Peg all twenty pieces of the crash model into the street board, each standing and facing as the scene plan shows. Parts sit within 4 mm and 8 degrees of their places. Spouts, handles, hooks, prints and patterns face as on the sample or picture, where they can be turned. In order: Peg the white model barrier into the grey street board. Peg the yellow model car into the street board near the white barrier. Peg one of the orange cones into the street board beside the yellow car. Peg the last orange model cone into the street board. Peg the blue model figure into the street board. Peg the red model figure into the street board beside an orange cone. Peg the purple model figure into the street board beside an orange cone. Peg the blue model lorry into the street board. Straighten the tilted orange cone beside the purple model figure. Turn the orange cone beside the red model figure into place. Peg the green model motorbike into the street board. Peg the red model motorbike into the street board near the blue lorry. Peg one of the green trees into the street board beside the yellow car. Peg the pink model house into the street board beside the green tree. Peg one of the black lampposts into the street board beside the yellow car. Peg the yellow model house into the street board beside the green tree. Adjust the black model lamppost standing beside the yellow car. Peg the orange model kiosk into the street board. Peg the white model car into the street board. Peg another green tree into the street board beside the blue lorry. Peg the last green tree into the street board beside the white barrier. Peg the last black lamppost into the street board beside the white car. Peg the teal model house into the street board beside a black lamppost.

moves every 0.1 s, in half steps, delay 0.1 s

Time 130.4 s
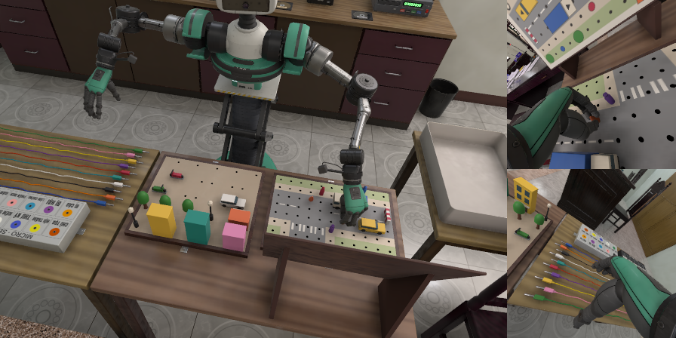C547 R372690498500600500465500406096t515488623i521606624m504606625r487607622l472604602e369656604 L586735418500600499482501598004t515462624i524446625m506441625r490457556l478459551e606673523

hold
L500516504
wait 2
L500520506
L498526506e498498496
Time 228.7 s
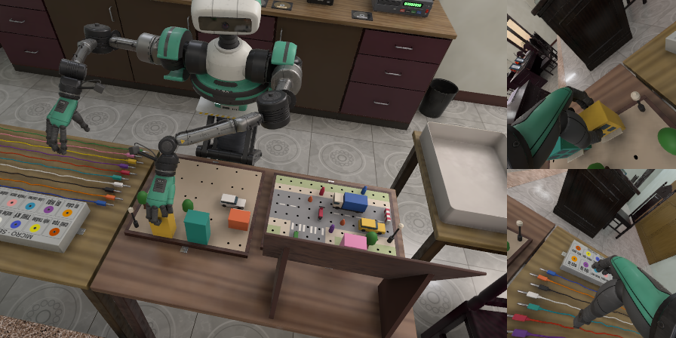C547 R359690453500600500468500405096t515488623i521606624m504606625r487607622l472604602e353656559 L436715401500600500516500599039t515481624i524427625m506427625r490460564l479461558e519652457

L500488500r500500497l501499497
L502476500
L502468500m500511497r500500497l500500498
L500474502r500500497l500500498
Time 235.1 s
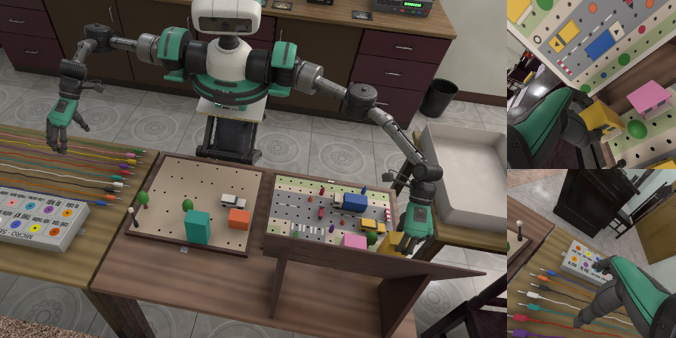C547 R360690453500600500468500405096t515488623i521606624m504606625r487607622l472604602e353656559 L616710383500600500516500599038t515480624i524427625m506427625r490457556l478458551e592659484

L500506500
L500508500
L500508502
L498506502
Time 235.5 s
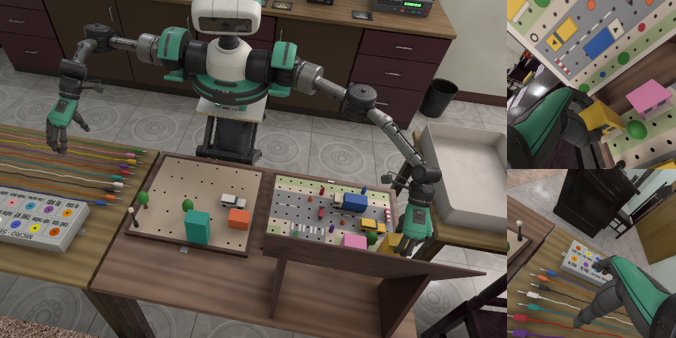C547 R360690453500600500468500405096t515488623i521606624m504606625r487607622l472604602e353656559 L616712383500600500516500599038t515480624i524427625m506427625r490457556l478458551e592660484

hold
L500500500
hold
hold
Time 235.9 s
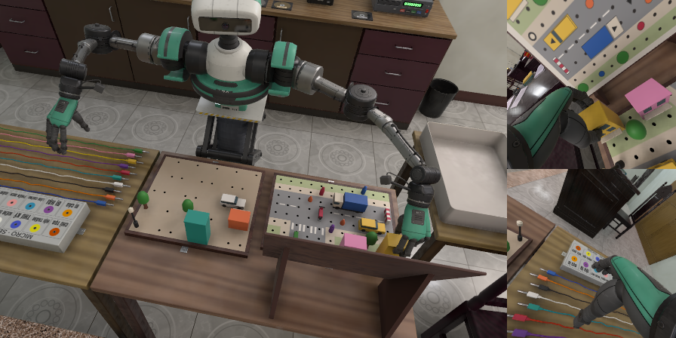C547 R359690453500600500468500405096t515488623i521606624m504606625r487607622l472604602e353656559 L616713383500600500516500599038t515480624i524427625m506427625r490457556l478458551e592660484

Lt503478495
hold
hold
L500504500t503474493i498513497m500513496
L500510502498500500500t503473493
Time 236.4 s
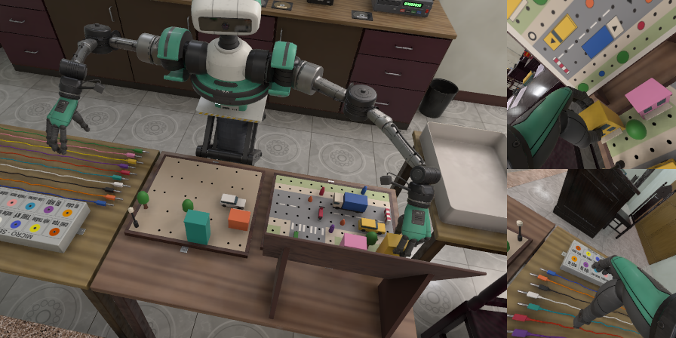C547 R360690453500600500468500405096t515488623i521606624m504606625r487607622l472604602e353656559 L616713383500600500516500599038t516480624i524427625m506427625r490457556l478458551e592660484

L502518502
L502520502t502473493
hold
L500508500
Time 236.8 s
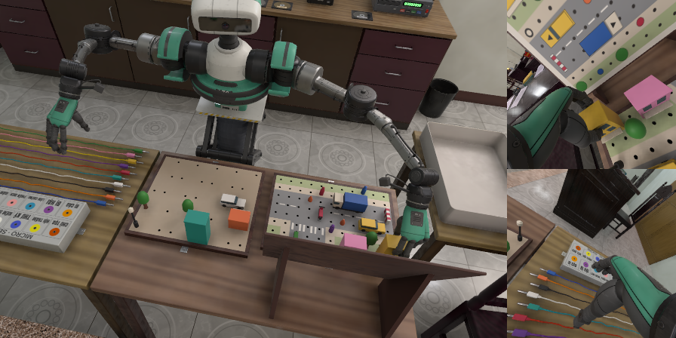C547 R359690453500600500468500405096t515488623i521606624m504606625r487607622l472604602e353656559 L616715383500600499516501599037t516480624i523427625m507428625r490457556l478458551e592661484

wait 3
L500506500t501486497i500507499m500507498
L500502498t499500500i500501500m500501500
Lt500501500i500499500m500499500
Lt500501500i500498500m500498500
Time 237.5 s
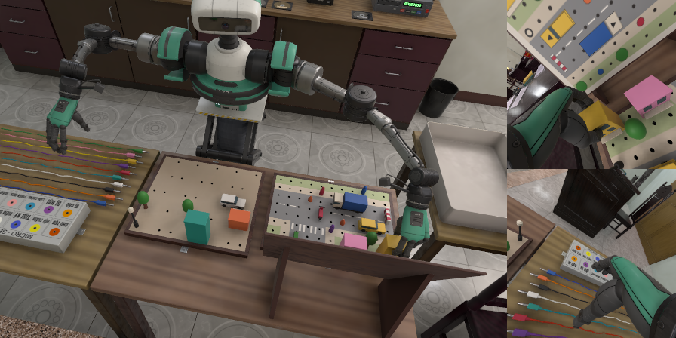C547 R359690453500600500468500405096t515488623i521606624m504606625r487607622l472604602e353656559 L616715383500600499516501599040t515482624i523427625m507427625r490457556l478458551e592661484

L500500500t500501500i500497500m500497500
L500496500t500502500i500497500m500497500
L500484500t500505500i500495500m500494500r500500503l500501503
L502468504t500504500r500501504
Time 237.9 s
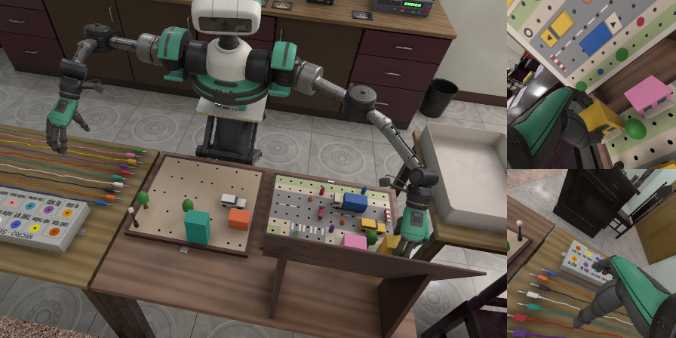C547 R360690453500600500468500405096t515488623i521606624m504606625r487607622l472604602e353656559 L616715383500600499516500599044t515484624i523424625m507424625r490457556l478458551e592661484

L506448512t500502500r500502507l501502506
L512438528l500501503
L525444554r500499504
L539464580t500496500i501502500m499503500r500501504l500501504
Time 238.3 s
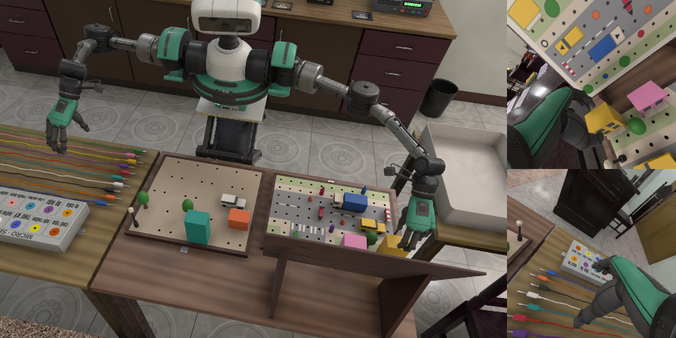C547 R359690453500600500468500405096t515488623i521606624m504606625r487607622l472604602e353656559 L618705386500600499516501599052t515487624i523420625m507419625r490459563l478460556e594658487

L541496582502500500500t500491500i501508500m499509500r500501503l501501504
L531524566t500488500i500512500m500512500r500501502
L518540538t500493499i499503500m500503499l501500500
L508540516t500501500i500501500m500501500l500499500
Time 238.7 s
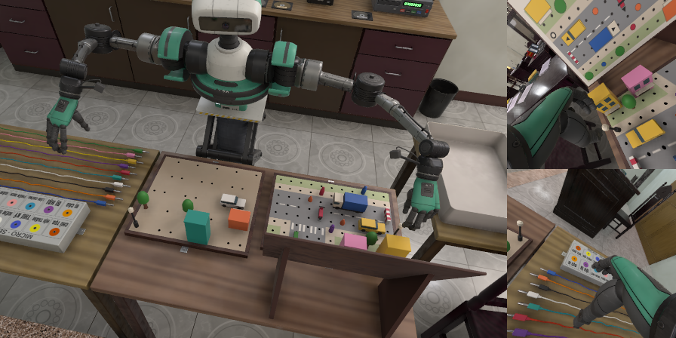C547 R360690453500600500468500405096t515488623i521606624m504606625r487607622l472604602e353656559 L625705401501600500516500599034t515478624i524429625m506429625r490460566l479461560e602659502

L502530502t500498500i500502500m500503500
L500518500t501493499i500506499m500506499r500500499
Lt500499500i500501500m500501500r500501500
Lt500498500i500501500m500501500r500501500l500501500
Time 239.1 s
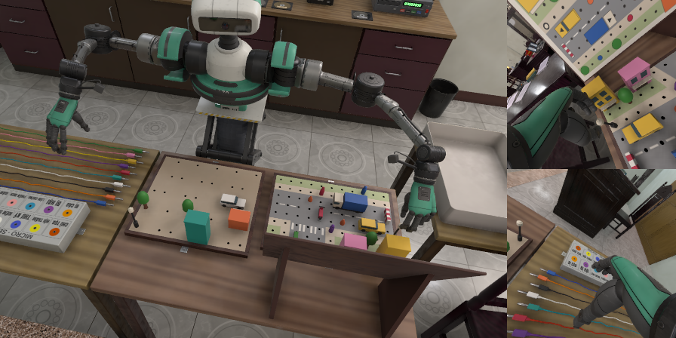C547 R359690453500600500468500405096t515488623i521606624m504606625r487607622l472604602e353656559 L626711402500600500516500599026t515474624i523432625m506432625r490460566l478460559e603660504

Lt500491498i500504499m500505499r500500498l501500498
Lt500500501i500501500m500501500r500499500l501500500
Lt500496499i500502500m500502499r500499500
Lt500505501i500498501m500497501
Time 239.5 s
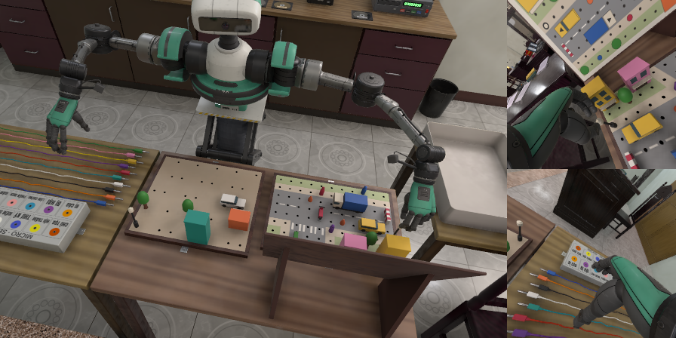C547 R360690453500600500468500405096t515488623i521606624m504606625r487607622l472604602e353656559 L626711402500600500516500599021t515470624i524434625m506434624r490460565l479461559e603660504

hold
hold
L500506502
L502512502
L502518502
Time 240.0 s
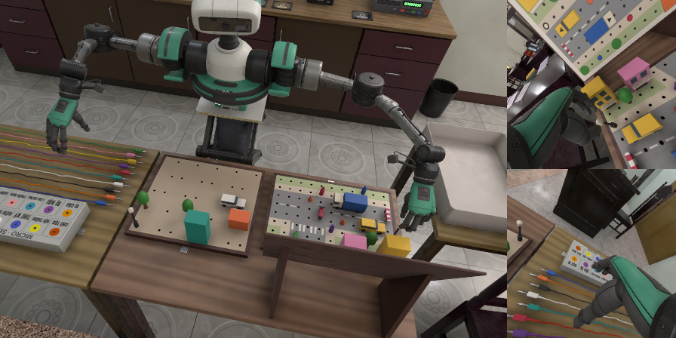C547 R359690453500600500468500405096t515488623i521606624m504606625r487607622l472604602e353656559 L626711402500600500516500599026t515474624i524432625m506432625r490460566l479460559e603660504

L500520500t500498500i500502500m500503500
L500518500t500495500i500505500m500505500
L500514500m500505500
Li500505500m500505500
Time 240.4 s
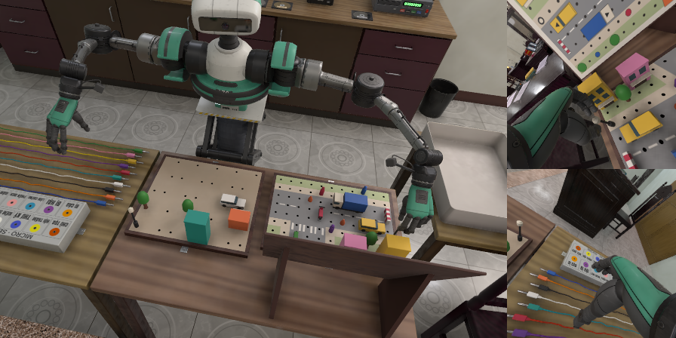C547 R360690453500600500468500405096t515488623i521606624m504606625r487607622l472604602e353656559 L626714403500600500516500599025t515473624i524433625m506433625r490460566l479460559e603661504

Lt500497500i500505500m500505500
Lt500497500i500505500m500505500
Lt500497500i500505500m500505500
Lt500497500i500505500m500505500
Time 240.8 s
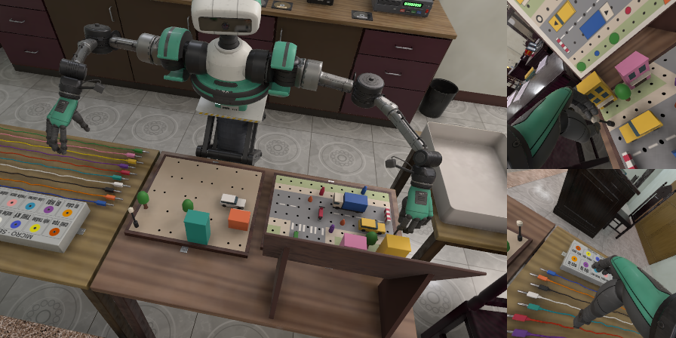C547 R360690453500600500468500405096t515488623i521606624m504606625r487607622l472604602e353656559 L626716403500600500516500599012t515468624i524440625m506440625r490460566l479460559e603661504

L498500500t500501500i500505500m500501500
L494502498t500498499i500501499m500502499
L490504496t500491497i499503498m500504497r500500499l500500499
L492508498t501484495i499504498m500506497r500500497l500500497
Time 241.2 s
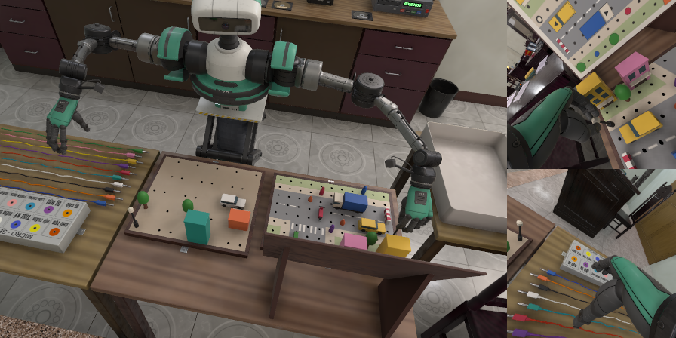C547 R359690453500600500468500405096t515488623i521606624m504606625r487607622l472604602e353656559 L625716402500600500516500599010t515469624i524444626m506443626r490460566l479460559e603661504

L496510500t501488497i499504499m500504498
Lm499505498r500500497
L502508502t501488497i499506498m499506498r500500497l501500498
Lt501486496i498507497m499507497l501499498
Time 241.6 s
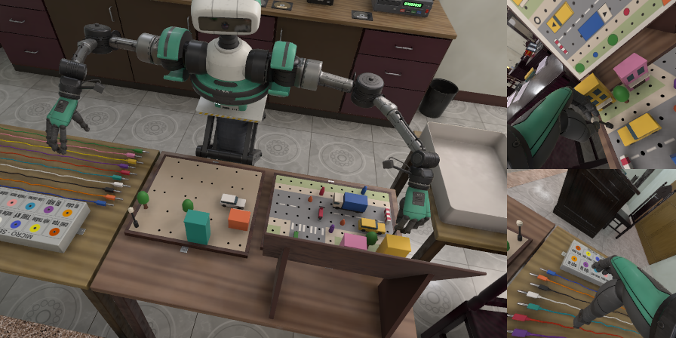C547 R359690453500600500468500405096t515488623i521606624m504606625r487607622l472604602e353656559 L624716402500600500516500599008t515466624i524444625m506443625r490460563l479460557e603661504

Lr500500497l500499498
Lt502486495r500500497l500500498
Ll500500498
Lr500499497l500500498
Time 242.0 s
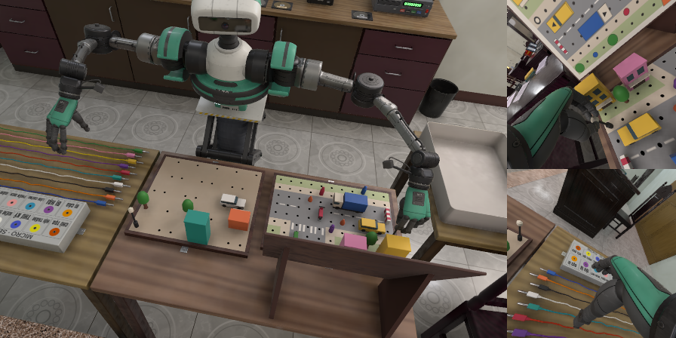C547 R359690453500600500468500405096t515488623i521606624m504606625r487607622l472604602e353656559 L624716402500600500516500599007t515465624i523444625m506443625r490460560l479460554e603661504

hold
Lt501490497i499505498m500505498r500499499
L502502500t500496499i500502499m500502499r500501501
L500498500t500501500i500499500m500499500l500500501
Lt500501500i500499500m500499500
Lt500502500i500498500m500498500
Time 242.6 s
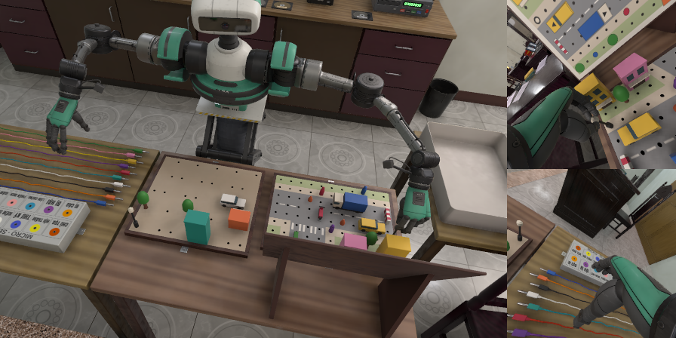C547 R359690453500600500468500405096t515488623i521606624m504606625r487607622l472604602e353656559 L624716402500600500516500599009t515466624i524443625m506442625r491460558l479460552e603661504

L500498500t500502500i500498500m500498500
L500496500t500506500i500492500m500493500r500500501l501500501
L498486500t500506500i500492500m500492500r500500502l501501504
L492474504t500504500r500499505
L476460510500498500500m501497500r500500504l500501504
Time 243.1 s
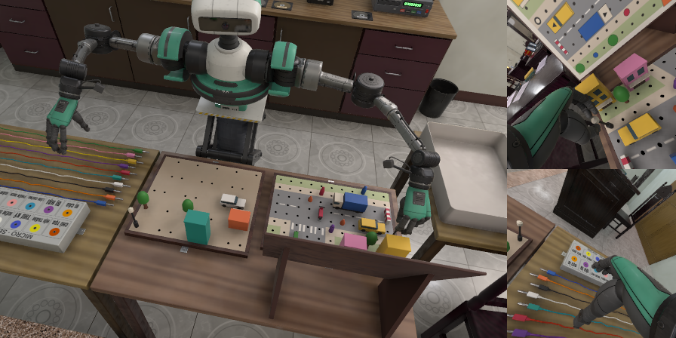C547 R359690453500600500468500405096t515488623i521606624m504606625r487607622l472604602e353656559 L624716402500600500516500599018t515471624i523438625m506437625r491460559l479460554e603661504

L460452514500496500500r500501503
L438448521500494500500r499500502l500500502
L422448525500492500500r499500502l500500502
L414452529500492500500
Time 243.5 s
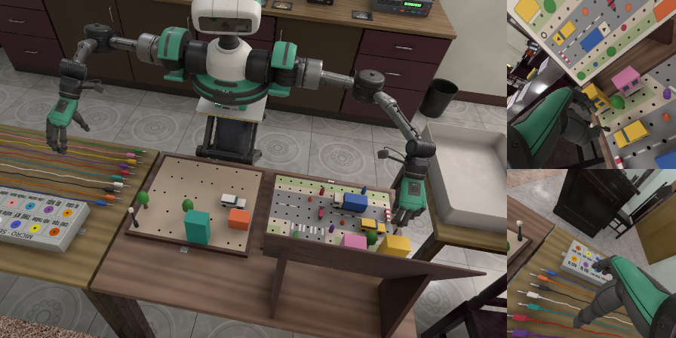C547 R360690453500600500468500405096t515488623i521606624m504606625r487607622l472604602e353656559 L616706405500600500513500599025t515473624i524433625m506433625r490461564l479461558e605660510

L410456529500492500500r500500502
L410462529502492500500
L408464529502492502500
L408466531500494502500
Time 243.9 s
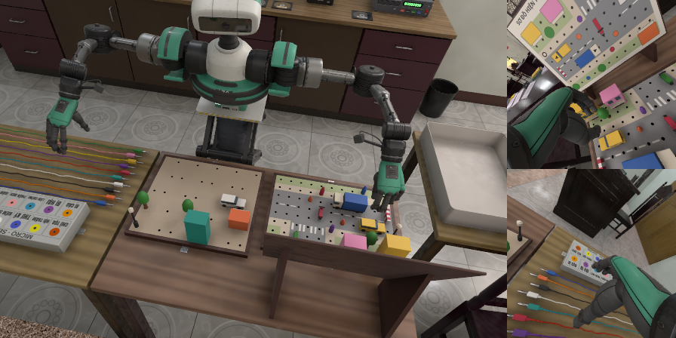C547 R359690453500600500468500405096t515488623i521606624m504606625r487607622l472604602e353656559 L598697411501600500508500600025t515473624i524433625m507433625r490460566l478461560e606660518

Re498500500 L406468531500494502500e500506506
L406470531502492502500
L408474529502492500500
L424492523502494500500
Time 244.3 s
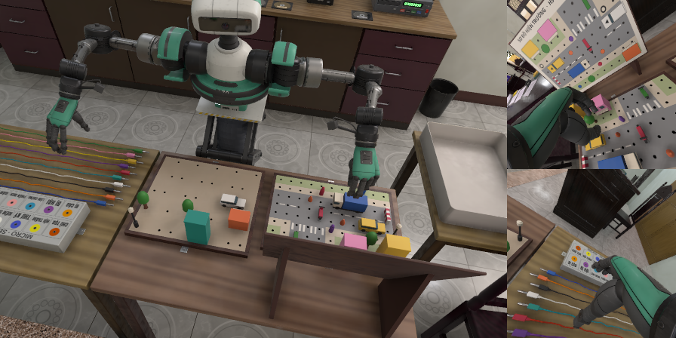C547 R360690453500600500468500405096t515488623i521606624m504606625r487607622l472604602e353656559 L581691416500600500503500600025t515473624i524433625m507433625r490460566l478461560e607660520

L444508517500496500500
L472510510
L490504504
hold
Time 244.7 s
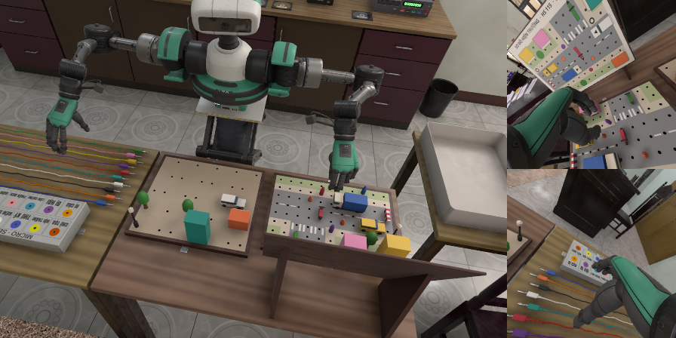C547 R359690453500600500468500405096t515488623i521606624m504606625r487607622l472604602e353656559 L566690421500600500499500600025t515473624i524433625m507433625r490460566l478461560e606660518

hold
hold
B499504500
B498510500
B497519500
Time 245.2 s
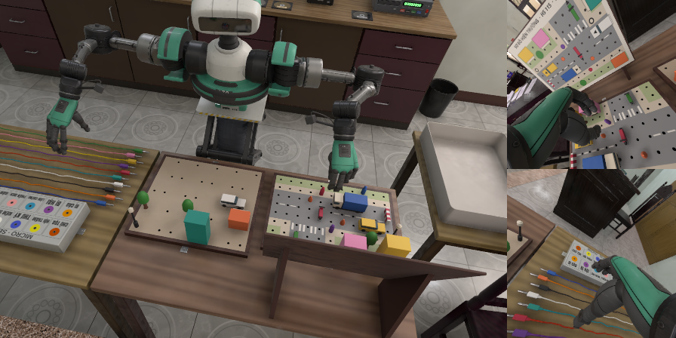C547 R360690453500600500468500405096t515488623i521606624m504606625r487607622l472604602e353656559 L567690421500600500499500600025t515473624i524433625m507433625r490460566l478461560e607660518

L508502500500500502500 B496526500
B495534500
B495539500
B494545500
